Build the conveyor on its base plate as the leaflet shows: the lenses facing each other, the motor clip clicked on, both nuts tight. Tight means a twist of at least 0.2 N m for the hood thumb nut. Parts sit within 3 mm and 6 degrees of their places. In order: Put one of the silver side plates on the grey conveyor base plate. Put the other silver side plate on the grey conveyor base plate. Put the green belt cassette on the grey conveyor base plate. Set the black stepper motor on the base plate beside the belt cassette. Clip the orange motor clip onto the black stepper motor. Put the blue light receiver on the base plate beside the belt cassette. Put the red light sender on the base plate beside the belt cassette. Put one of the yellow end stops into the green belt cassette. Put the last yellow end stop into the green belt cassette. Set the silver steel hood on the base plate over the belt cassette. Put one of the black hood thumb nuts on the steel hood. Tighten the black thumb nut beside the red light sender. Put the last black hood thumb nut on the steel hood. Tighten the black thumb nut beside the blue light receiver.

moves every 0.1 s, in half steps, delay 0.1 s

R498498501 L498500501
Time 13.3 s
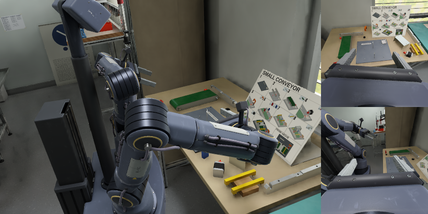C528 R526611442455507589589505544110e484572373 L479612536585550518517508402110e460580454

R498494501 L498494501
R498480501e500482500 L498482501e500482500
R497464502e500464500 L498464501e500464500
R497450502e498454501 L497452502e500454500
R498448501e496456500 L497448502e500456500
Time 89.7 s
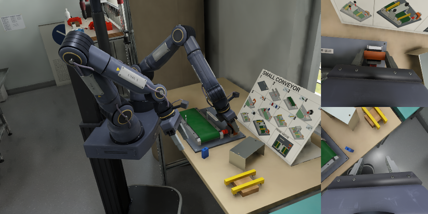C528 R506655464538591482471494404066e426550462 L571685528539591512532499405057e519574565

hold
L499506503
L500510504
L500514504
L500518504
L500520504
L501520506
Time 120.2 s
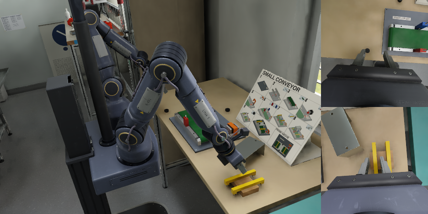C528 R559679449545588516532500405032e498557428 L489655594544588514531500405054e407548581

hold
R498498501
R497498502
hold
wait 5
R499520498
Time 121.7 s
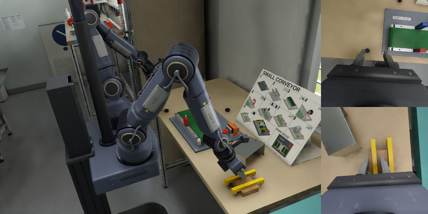C528 R559687449545588515532500405032e508561435 L489655594544588514532500405054e407548581

hold
R496498500500500500468
hold
hold
hold
hold
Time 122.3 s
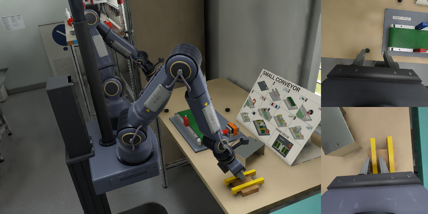C528 R559688449545588515532500405018e509562436 L489655594544588514532500405054e408548581

hold
hold
hold
R498476501
R498454501
R496440505
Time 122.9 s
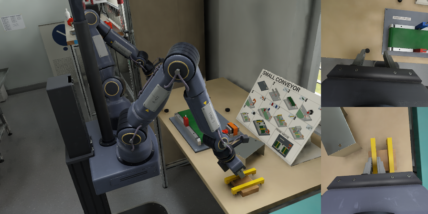C528 R559685449545588515532500405013e507561435 L489655594544588514532500405054e408548581

R495438508
R495436515
R488434541e436480481
R478436570e448474511
R472438591e458472527
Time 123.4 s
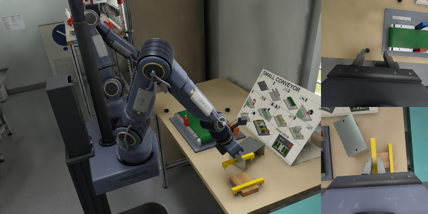C528 R557669455545588515532500405013e490554427 L489655594544588514532500405054e408548581

R471446596e469478526
R470466599
R468482603
R469502605
R469516605
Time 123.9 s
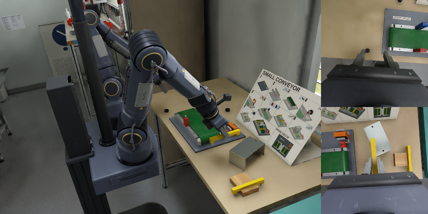C528 R549658481545588515532499405013e485550433 L489655594544588514532500405054e407548581

R467524606
R469524605
R469524602
R468526603
R468524600
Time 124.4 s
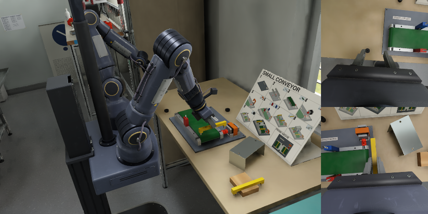C528 R542665509545588515532499405013e502554448 L489655595544588514532500405054e407548581

R472522591
R479524568
R487524539
R492514514
hold
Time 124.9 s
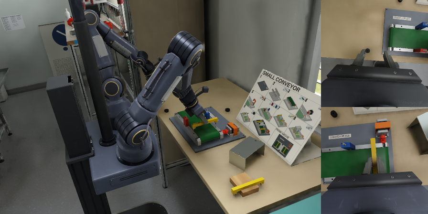C528 R536672527545588515532499405013e513561466 L489655595544588514532500405054e407548581

hold
R499500498
R499500498
hold
hold
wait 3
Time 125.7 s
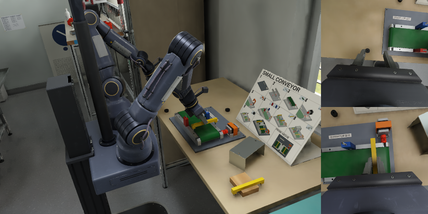C528 R536672527545588515532500405013e513561467 L489655595544588514532500405054e407548581

hold
R498498497
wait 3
R501500497
R502500496
R501502497
R499504498
R497512499
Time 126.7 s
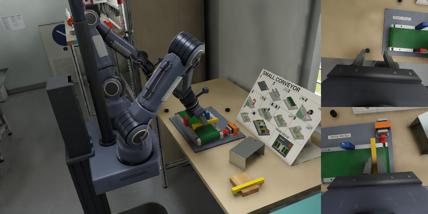C528 R537672527545588515532500405013e514561467 L489655595544588514532500405054e407548581

R497518499
R499520498
R499518498
R498516497
R501514497
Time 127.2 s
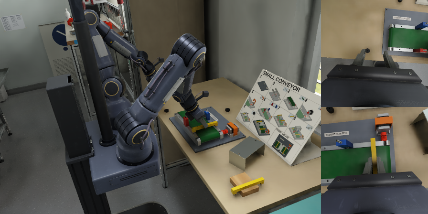C528 R536677527545588515532500405013e516564470 L489655595544588514532500405054e407548581

R501512497
R501510497500500500500
hold
hold
R499504498500500500519
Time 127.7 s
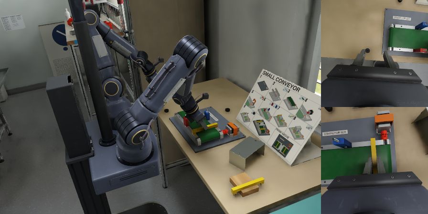C528 R536679527545588516532500405013e518565471 L489655595544588514532500405054e407548581

hold
hold
hold
hold
hold
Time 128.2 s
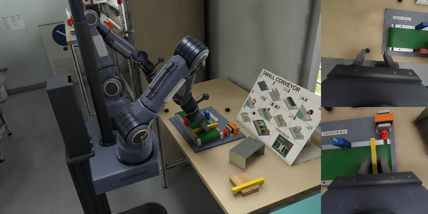C528 R537680527545588515532500405032e518566471 L489655595544588514532500405054e407548581

hold
hold
R497478492 L483500515
R494460480 L468498532
R501456452501500497500 L452496547502498499500
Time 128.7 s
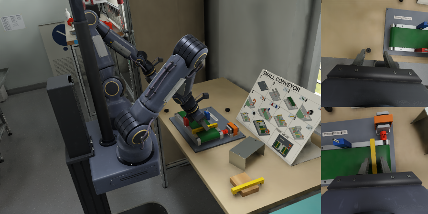C528 R537677526545588516532500405032e517565470 L487655597544588514532499405054e406548581

R513466423502500496500 L444496554
R523474405502500496500 L453498546
R524478400501500494500 L468500532
R527480396501502494500 L483500518
R525480397501500494500
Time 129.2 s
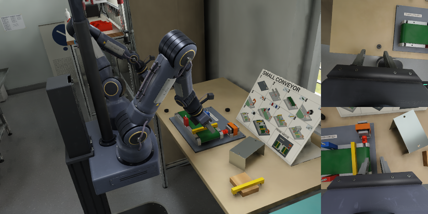C528 R541669504548586517532500405032e506556452 L476655608545588515532500405054e394553580

R527478396501500494500
R525480397501500494500
R527480396501500494500
R525480397501500494500
R526478399501502494500
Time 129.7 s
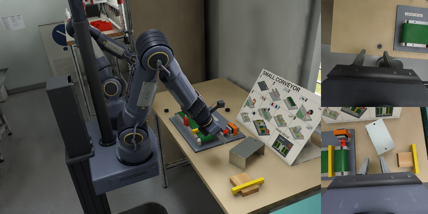C528 R549664474553583519533500406032e486550434 L476655608545588515532500405054e393553580

R526480401501502494500
R519484417
R510490437501500497500e476502480
R507492446e481504477
R506494442501500497500
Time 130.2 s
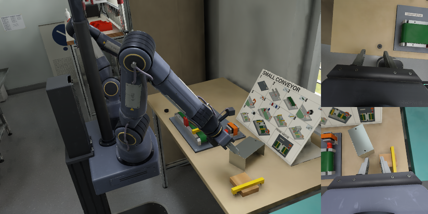C528 R553660456555581519532500405032e478549430 L476655608544588515532500405054e393553580

R503494437500500496500
R501494433e482500495
R498494433502502496500e489498505
R497496446502500496500
R496498455
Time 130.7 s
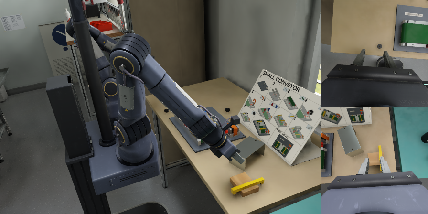C528 R554659439558579520532500405032e473549427 L476655608544588515532500405054e393553580

R497500476
hold
hold
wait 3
R498500501
hold
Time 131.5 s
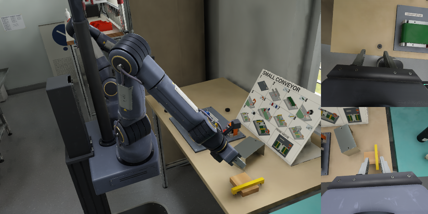C528 R553659435558579520532500405032e473549427 L476655608544588515532500405054e393553580

hold
hold
B506499500
B518497499
L503500501 B528495497
R508504502 B528495497
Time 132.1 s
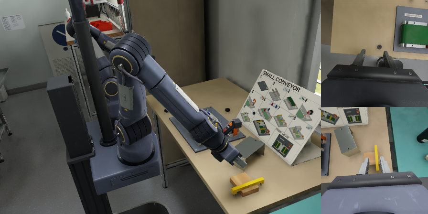C528 R555658436558579520532500405032e476549428 L478654609545588515532500405054e396553581

B517497499
hold
hold
hold
hold
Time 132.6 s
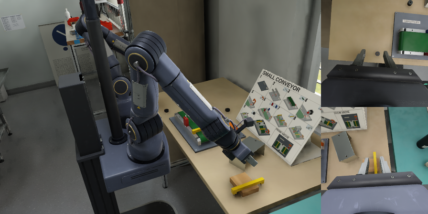C528 R563659436558579520532500405032e483549429 L487655610545588515532500405054e403553582

hold
hold
hold
R498520501
R500542500
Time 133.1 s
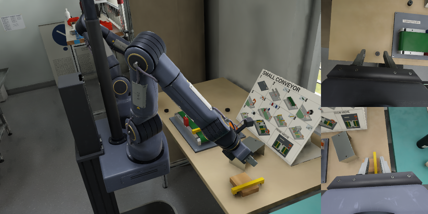C528 R564659436558579520532500405032e484549428 L487655610545588515532500405054e404553582

R500548500
R499540498
R497536499
R497536502
R498536501499500498500
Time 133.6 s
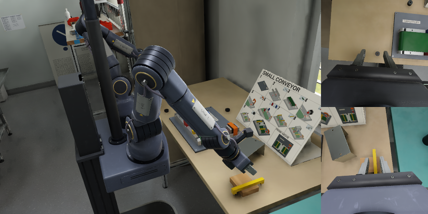C528 R564670436558579520532501405032e489557416 L487655610545588515532500405054e404553582

R500536500e552510512
R499532498e550506520
Re532502518
hold
R497498499
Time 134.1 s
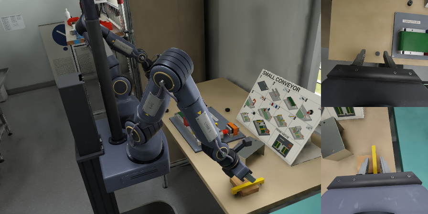C528 R564678437558579520532500405032e500560418 L487655610545588515532500405054e404553582

hold
hold
hold
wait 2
R498520501
R499540503e572516535
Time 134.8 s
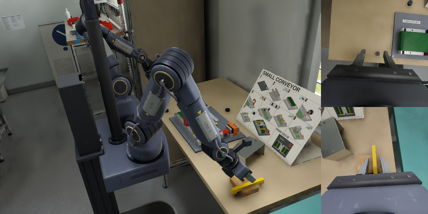C528 R563678437558579520532500405032e500559419 L487655610545588515532500405054e404553582

R500546504e584522547
R500538500499500498500e570524541
R496522498e540516522
R497506499e514506508
Re501500502
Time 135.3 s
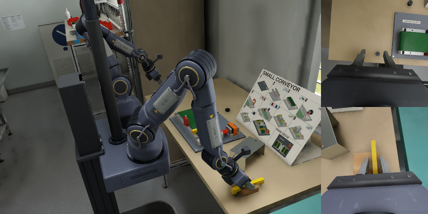C528 R563688437559579520532500405032e517564427 L487655610545588515532500405054e404553582

R499498498500500500468
hold
hold
R498500501
hold
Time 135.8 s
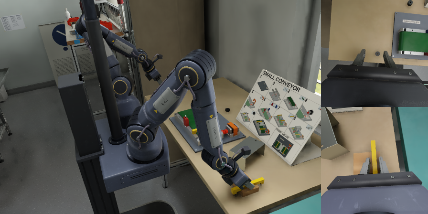C528 R563688437559579520532500405018e517564427 L487655610545588515532500405054e404553582

hold
hold
hold
Re508500509
Re519500526
Re525500541
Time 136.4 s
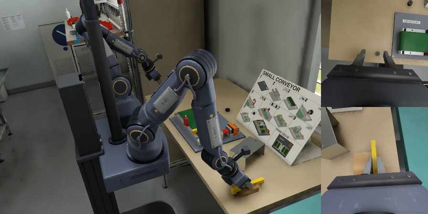C528 R563688437559579520532500405013e517564428 L487655610545588515532500405054e404553582

Re530502547
Re532506551
Re532508555
Re534512559
Re537516562
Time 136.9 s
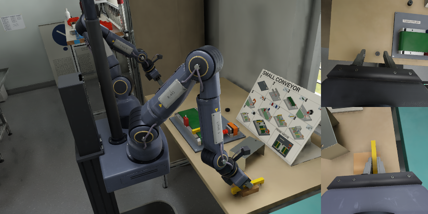C528 R563688437559579520532500405013e524565440 L487655610545588515532500405054e404553582

Re536520565
Re536526569
Re535532570
Re536536572
R497482499e507510550
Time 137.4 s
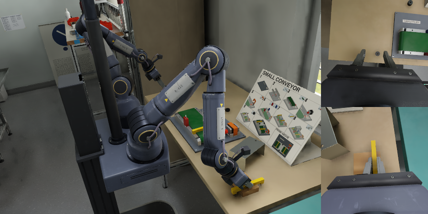C528 R563688437559579520532500405013e534570457 L487655610545588515532500405054e404553582

R498458501e473470524
R497432507e435434510
R493416516e409416510
R484426546501500502500e399422523
R473446578e400436537
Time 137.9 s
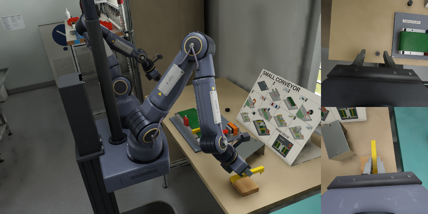C528 R563673440559579519532500405013e523560465 L487655610545588515532500405054e404553582

R468458600e397446543
R467460601e396456541
R466460604e388464540
R467462601e386474536
R468462603
